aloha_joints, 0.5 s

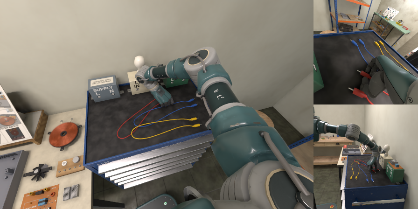R joints 85 27 -124 59 -84 93 13, 557 -295 956, 14 -23 -96, -91 -41 -4, 7, tips 17 31 106, 18 63 108, 6 44 74, -10 40 66, -22 39 59. Torso joints 853. Base. Head -25 52. Camera 123 -35 1567, 56 -26 -79, -42 -91 0
[1.487, 0.474, -2.165, 1.037, -1.458, 1.628, 0.220, 0.07, 0.017, 0.031, 0.106, 0.018, 0.063, 0.108, 0.006, 0.044, 0.074, -0.010, 0.040, 0.066, -0.022, 0.039, 0.059, 0.853, 0.000, 0.000, 0.000, -0.429, 0.901]

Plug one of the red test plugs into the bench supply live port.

[1.484, 0.471, -2.165, 1.032, -1.459, 1.624, 0.218, 0.00, 0.017, 0.034, 0.106, 0.018, 0.058, 0.108, 0.006, 0.044, 0.074, -0.010, 0.040, 0.066, -0.021, 0.039, 0.059, 0.852, 0.000, 0.000, 0.000, -0.429, 0.901]
